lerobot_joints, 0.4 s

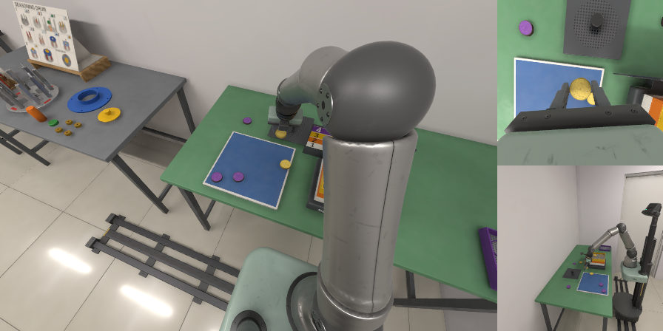R joints -39 26 -14 104 3 33 13, 546 247 147, 29 6 -96, 21 -98 0, 43. Torso joints 507. Base. Camera -1 175 687, 53 20 -83, 36 -93 0
{"j1.pos": -39.2, "j2.pos": 26.4, "j3.pos": -14.2, "j4.pos": 104.4, "j5.pos": 3.1, "j6.pos": 33.3, "j7.pos": 12.8, "grip.pos": 39, "t1.pos": 507.2, "forward.pos": 0.0, "left.pos": 0.0, "turn_left.pos": 0.0}

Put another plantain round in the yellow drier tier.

{"j1.pos": -29.1, "j2.pos": 16.2, "j3.pos": -13.0, "j4.pos": 114.0, "j5.pos": 4.6, "j6.pos": 33.4, "j7.pos": 0.0, "grip.pos": 37, "t1.pos": 507.1, "forward.pos": 0.0, "left.pos": -0.1, "turn_left.pos": 0.0}
